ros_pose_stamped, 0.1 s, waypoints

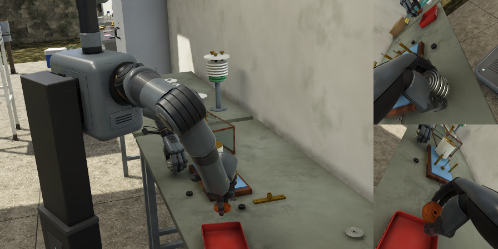R 270 -324 101, 2 2 -100, 76 65 2, 49, tips 16 12 124, 26 76 125, 6 77 125, -13 42 56. L 433 120 38, -1 -3 -100, 20 98 -3, 49, tips 17 -14 123, 26 -78 124, 6 -79 125, -15 -72 121. Base. Camera -630 -1216 837, 61 71 -34, 74 -67 -6
right_pose: {position: {x: 0.2697, y: -0.3236, z: 0.1005}, orientation: {x: 0.421, y: 0.907, z: 0.012, w: 0.003}}
right_gripper: {position: 0.0487}
right_thumb: {thumb_x: 0.0165, thumb_y: 0.0116, thumb_z: 0.1236}
right_index: {index_x: 0.0262, index_y: 0.0765, index_z: 0.1249}
right_middle: {middle_x: 0.0056, middle_y: 0.0772, middle_z: 0.1246}
right_ring: {ring_x: -0.0135, ring_y: 0.0418, ring_z: 0.0565}
left_pose: {position: {x: 0.4328, y: 0.1201, z: 0.0385}, orientation: {x: -0.099, y: -0.995, z: 0.014, w: 0.004}}
left_gripper: {position: 0.0486}
left_thumb: {thumb_x: 0.0170, thumb_y: -0.0135, thumb_z: 0.1234}
left_index: {index_x: 0.0264, index_y: -0.0785, index_z: 0.1244}
left_middle: {middle_x: 0.0056, middle_y: -0.0788, middle_z: 0.1246}
left_ring: {ring_x: -0.0148, ring_y: -0.0720, ring_z: 0.1211}
base: {forward: 0.0000, left: 0.0000, turn_left: 0.000}

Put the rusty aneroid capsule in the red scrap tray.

right_pose: {position: {x: 0.2391, y: -0.3451, z: 0.0873}, orientation: {x: 0.425, y: 0.905, z: 0.011, w: 0.004}}
right_gripper: {position: 0.0343}
right_thumb: {thumb_x: 0.0176, thumb_y: 0.0243, thumb_z: 0.1227}
right_index: {index_x: 0.0253, index_y: 0.0688, index_z: 0.1238}
right_middle: {middle_x: 0.0056, middle_y: 0.0724, middle_z: 0.1237}
right_ring: {ring_x: -0.0133, ring_y: 0.0418, ring_z: 0.0564}
left_pose: {position: {x: 0.4315, y: 0.1201, z: 0.0396}, orientation: {x: -0.103, y: -0.995, z: 0.014, w: 0.003}}
left_gripper: {position: 0.0346}
left_thumb: {thumb_x: 0.0186, thumb_y: -0.0273, thumb_z: 0.1216}
left_index: {index_x: 0.0255, index_y: -0.0701, index_z: 0.1233}
left_middle: {middle_x: 0.0056, middle_y: -0.0736, middle_z: 0.1236}
left_ring: {ring_x: -0.0150, ring_y: -0.0720, ring_z: 0.1211}
